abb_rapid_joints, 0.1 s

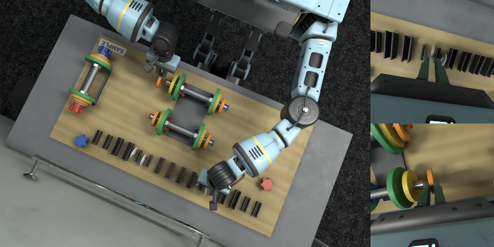R joints 146 47 -110 138 -100 77 91, 422 -178 112, 35 0 -94, 0 -100 0, 11. L joints 124 13 -94 48 86 -77 35, 731 154 90, 27 0 -96, 0 -100 0, 15. Torso joints 361. Base. Camera 664 36 1160, -10 -5 -99, -40 92 -1
T_ROB_R: MoveAbsJ [145.8,46.9,-109.7,137.6,-99.7,77.0,91.3], vmax, fine, tool0;
T_ROB_R: g_MoveTo 10.7;
T_ROB_L: MoveAbsJ [123.8,13.5,-94.5,47.5,86.1,-76.6,35.2], vmax, fine, tool0;
T_ROB_L: g_MoveTo 14.7;
Set_torso [361.0];
Set_base [0.0,0.0,0.0];

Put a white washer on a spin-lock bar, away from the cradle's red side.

T_ROB_R: MoveAbsJ [145.6,46.6,-109.6,137.8,-99.7,77.0,91.9], vmax, fine, tool0;
T_ROB_R: g_MoveTo 0.0;
T_ROB_L: MoveAbsJ [123.5,12.8,-94.3,46.0,86.1,-76.5,34.4], vmax, fine, tool0;
Set_base [0.1,-0.1,0.0];
